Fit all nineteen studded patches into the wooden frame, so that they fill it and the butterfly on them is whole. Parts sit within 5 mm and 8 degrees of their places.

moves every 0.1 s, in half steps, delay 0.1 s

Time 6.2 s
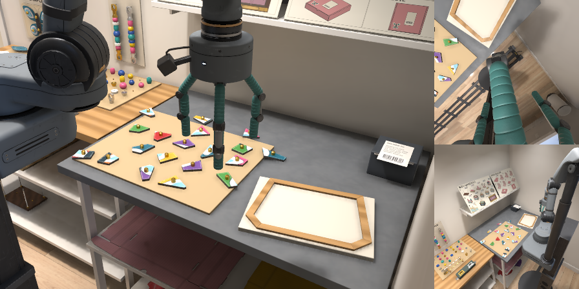C530 R502595412499600501585501447128e455485416

hold
B500495500
B500482500
B500467500
B501454500
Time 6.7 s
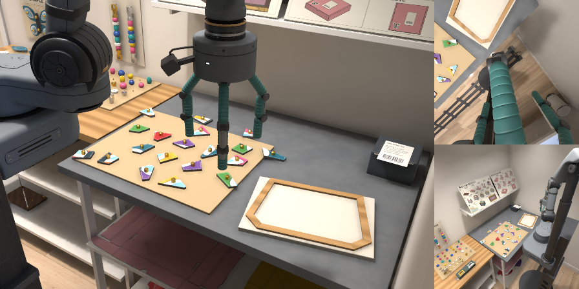C530 R506595410500600500585500447128e457485414

B501450500
B500453499
B500464499
B500479500
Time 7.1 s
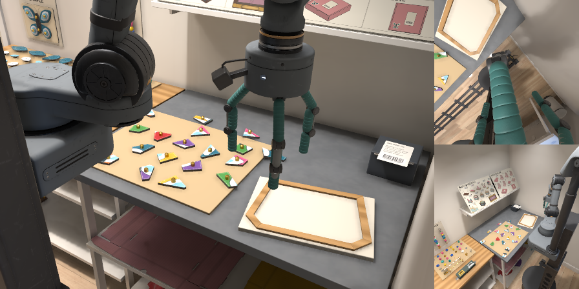C530 R525595398499600501585501447128e475485403

hold
hold
hold
hold
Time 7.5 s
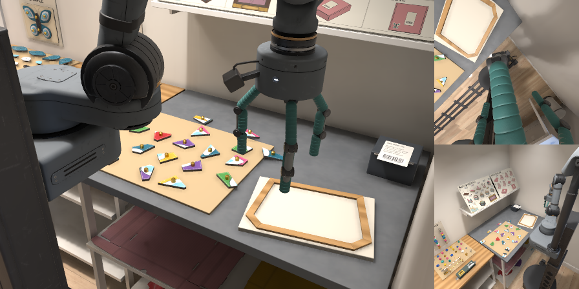C530 R527595397499600501585501447128e480485400

hold
hold
hold
hold
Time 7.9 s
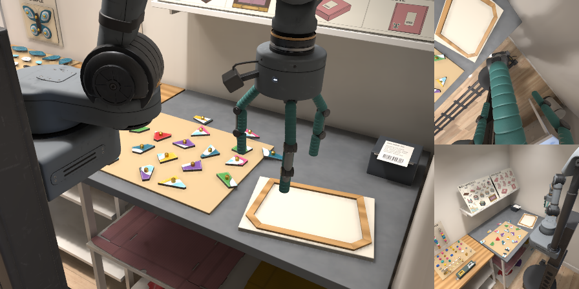C530 R527595397499600501585501447128e480485401

hold
hold
R496502507500500500460
R489508520500502500460
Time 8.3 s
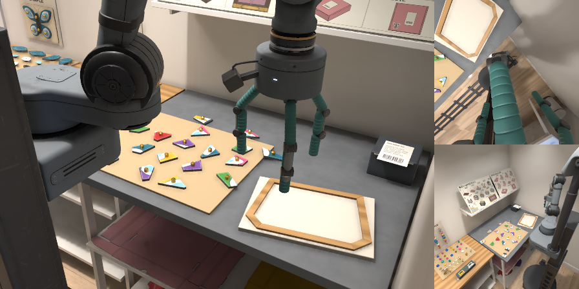C530 R527595397499600501585501447128e480485401

R477516545500506500460
R464526568500508500460
R455532590500510500460
R451534597500510500460
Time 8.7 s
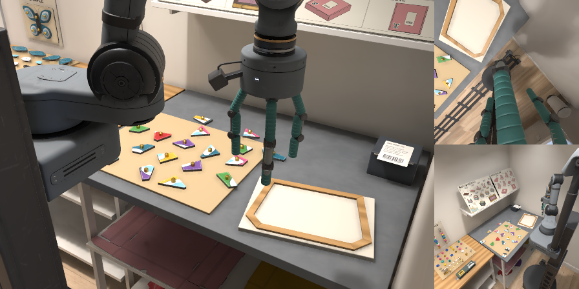C530 R521600409499600500582501443099e478485405

R460526575500508500460e498500531
R474518552502506501460e506502500
R479516537504504501460e510504489
R480514535504504501460e511504493
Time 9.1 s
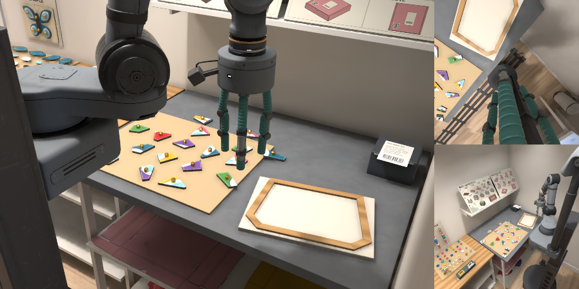C530 R513605424500600499579500439063e477485412

R477514543502506501466e509504503
R467522567502508501500e513508523
R453532590502510501500e518512548
R447536602502512501500e514518566
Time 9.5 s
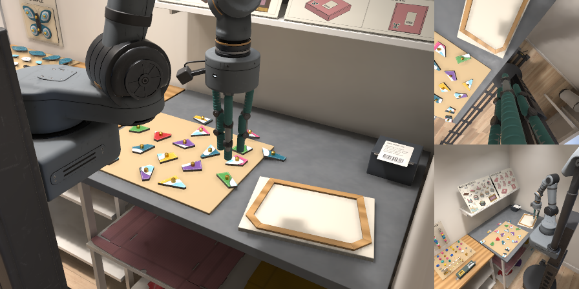C530 R506610436499600499576500435027e480486415

R444536606504512501500e507524574
R444536604504512501500e498528575
R442536603504512501500e489538572
R442536605503510503500e485540577
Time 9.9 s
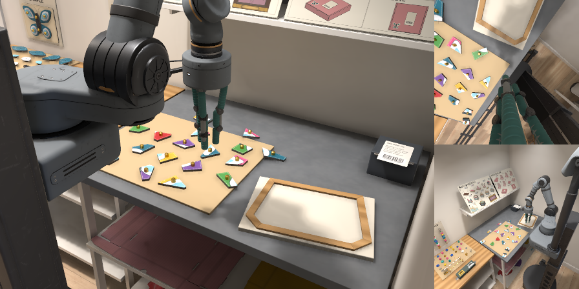C530 R494618459500600499569499428024e481491432

R442536605503512503500
R444538606504512501500
R442538605502512501500
R440536602502512501500
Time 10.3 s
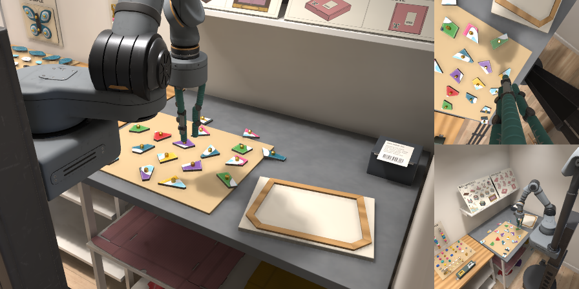C530 R481627482499600499563500422024e477499451

R440536604504512501500
R442536605504510501500
R443536601502510501500
R441536600502512501500
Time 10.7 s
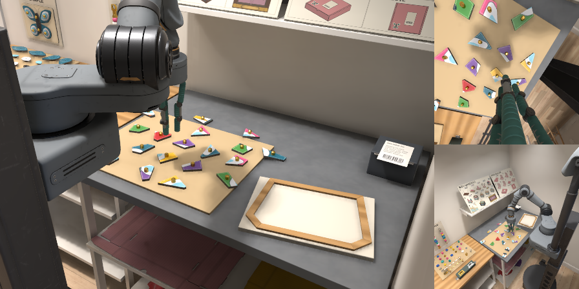C530 R468635504499600499556500417024e469508471

R440536602502512501500
R440536602502512501500
R441534600503512499500
R441526600503512499500
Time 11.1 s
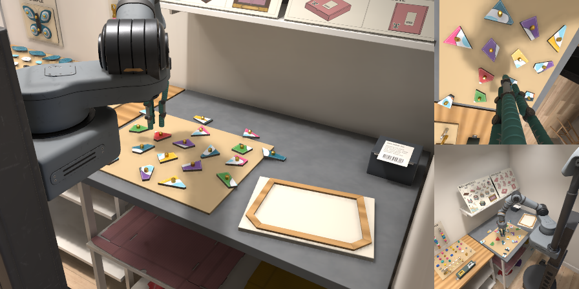C530 R455643526499600499548499412024e460520489

R442514599502510501500
R444508593502510501500
R451508585503510499500
R465518560504506499500
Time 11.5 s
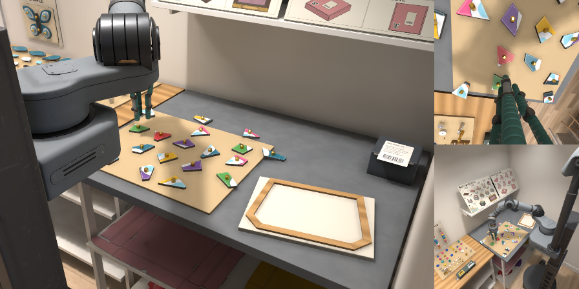C530 R442647547499600498540499408024e450530504

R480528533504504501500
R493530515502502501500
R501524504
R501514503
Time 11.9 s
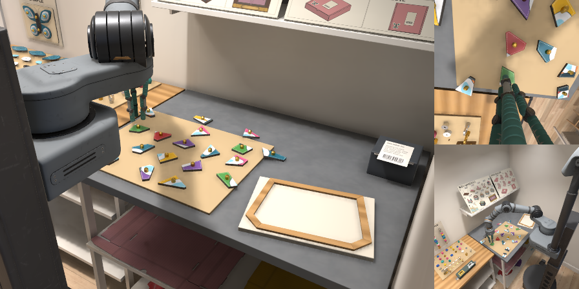C530 R438653554499600499538499407024e446538510

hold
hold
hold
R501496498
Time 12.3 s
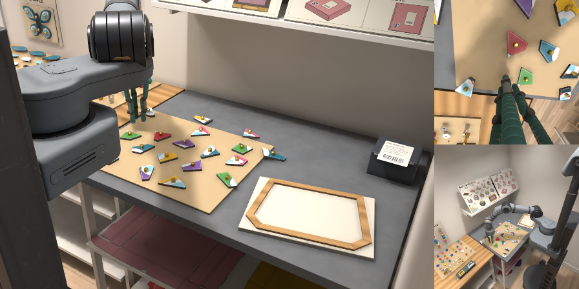C530 R438654554499600500538500407024e445539511

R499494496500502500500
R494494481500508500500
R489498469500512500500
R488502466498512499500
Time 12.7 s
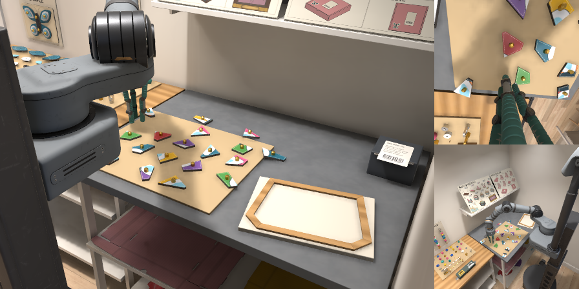C530 R437653551499600500534500406024e445537509

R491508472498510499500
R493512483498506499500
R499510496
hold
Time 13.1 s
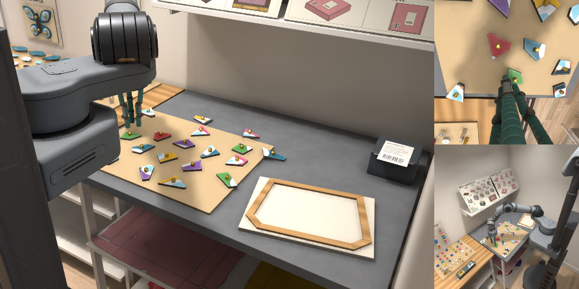C530 R435654546500600499528499404024e444536507

hold
hold
R499496497
R499494497
R496494488
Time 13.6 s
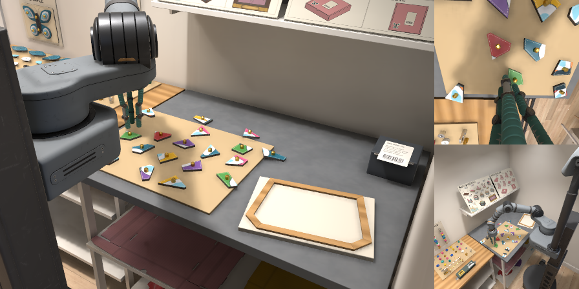C530 R435654546500600499528499404024e444536507

R491496476
R489500475
R492504480
R496506488
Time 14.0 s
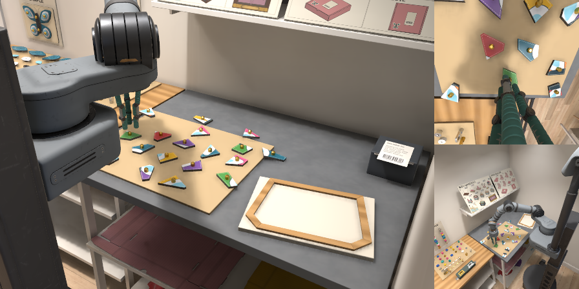C530 R434654542500600499528499404024e443534505

R497506497
hold
hold
hold
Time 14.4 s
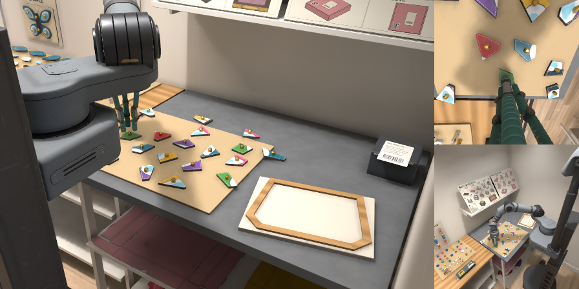C530 R433655540500600499528499404024e443534504

R502508501
R502518501
R501520503
R499514502
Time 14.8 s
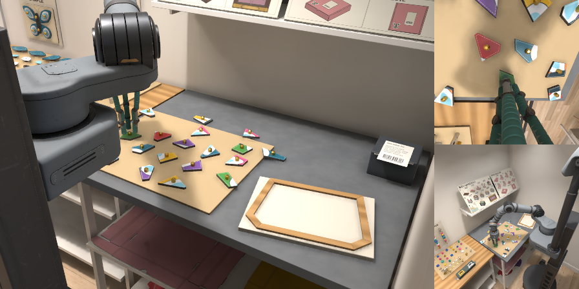C530 R433657540500600499528499404024e443536505

R500510500
R500504500501500503476
hold
R501500498500500500500
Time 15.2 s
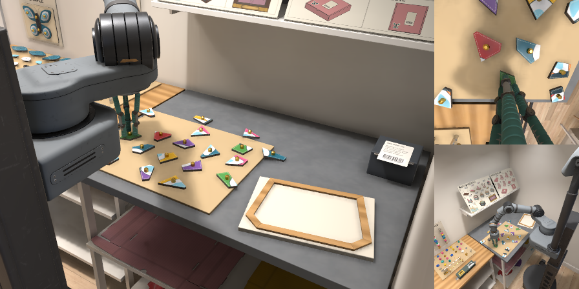C530 R433659541499600499528499404023e443538506

R500500500
hold
hold
hold
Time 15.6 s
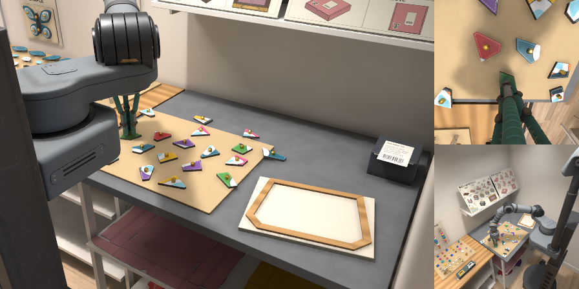C530 R433659541499600499528499404011e443538506

hold
R500496500
R501480498
R504462495
